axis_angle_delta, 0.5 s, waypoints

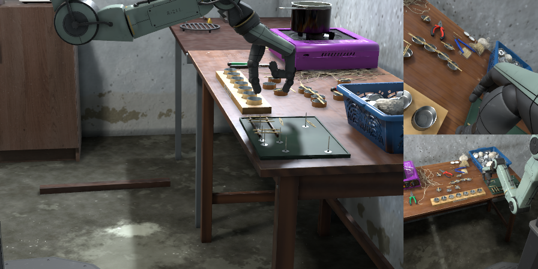R 624 -53 78, 2 0 -100, 100 -7 2, 33, tips 20 19 149, 20 90 150, 8 52 89, -13 49 79. Camera 128 -1586 480, 19 93 -31, 98 -20 1

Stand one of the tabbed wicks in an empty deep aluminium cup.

position: 2.9 -6.5 0.0; rotation: -0.22 -0.91 -0.36 2.8; gripper: 0.9; thumb: 0.0 1.7 0.0; index: 0.1 -1.6 0.0; middle: 0.1 0.0 0.0; ring: 0.0 0.0 0.0
